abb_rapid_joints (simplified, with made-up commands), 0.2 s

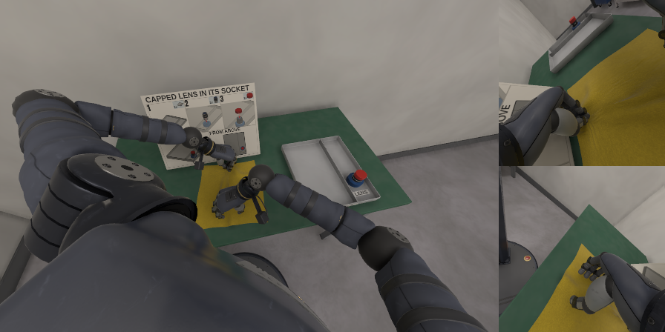R joints 51 -8 -91 85 78 -66 -48, 236 213 34, 1 0 -100, -72 69 -1, 46, tips 15 16 125, 21 77 125, 4 77 125, -12 78 122, -27 80 109. L joints 32 85 -73 111 89 -19 -29, 385 352 16, 0 1 -100, -72 69 0, 0, tips 15 -45 122, 22 -50 125, 5 -48 126, -13 -47 122, -28 -49 110. Torso joints 737. Base. Head 36 56. Camera 108 42 637, 45 33 -83, 58 -81 0
T_ROB_R: MoveAbsJ [51.0,-8.1,-90.7,85.4,77.5,-65.6,-48.4], v10, fine, tool0;
T_ROB_R: g_MoveTo 46.0;
T_ROB_R: Set_thumb [15.2,16.1,124.5];
T_ROB_R: Set_index [21.0,77.3,125.3];
T_ROB_R: Set_middle [3.7,77.0,125.1];
T_ROB_R: Set_ring [-12.4,77.6,122.0];
T_ROB_R: Set_little [-27.4,79.7,109.1];
T_ROB_L: MoveAbsJ [32.3,84.6,-73.4,110.7,88.5,-18.9,-29.0], v10, fine, tool0;
T_ROB_L: g_MoveTo 0.0;
T_ROB_L: Set_thumb [15.1,-45.0,122.3];
T_ROB_L: Set_index [22.1,-49.6,125.5];
T_ROB_L: Set_middle [4.9,-47.8,125.9];
T_ROB_L: Set_ring [-12.6,-47.1,121.8];
T_ROB_L: Set_little [-28.0,-48.8,109.6];
Set_torso [737.3];
Set_base [0.0,0.0,0.0];
Set_head [35.7,56.0];

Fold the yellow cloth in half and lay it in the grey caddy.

T_ROB_R: MoveAbsJ [50.0,-8.2,-91.3,83.9,77.2,-64.7,-49.8], v30, fine, tool0;
T_ROB_R: g_MoveTo 45.7;
T_ROB_R: Set_thumb [15.2,15.8,124.6];
T_ROB_R: Set_index [21.0,77.4,125.2];
T_ROB_R: Set_middle [3.9,76.8,125.7];
T_ROB_R: Set_ring [-12.4,77.8,122.0];
T_ROB_R: Set_little [-27.4,79.7,109.0];
T_ROB_L: MoveAbsJ [32.3,84.6,-73.4,110.6,88.5,-18.9,-29.1], v10, fine, tool0;
T_ROB_L: Set_thumb [19.7,-73.6,106.1];
T_ROB_L: Set_index [18.3,-28.7,114.7];
T_ROB_L: Set_middle [5.0,-36.6,118.8];
T_ROB_L: Set_ring [-12.6,-47.0,121.8];
T_ROB_L: Set_little [-27.9,-48.7,109.5];
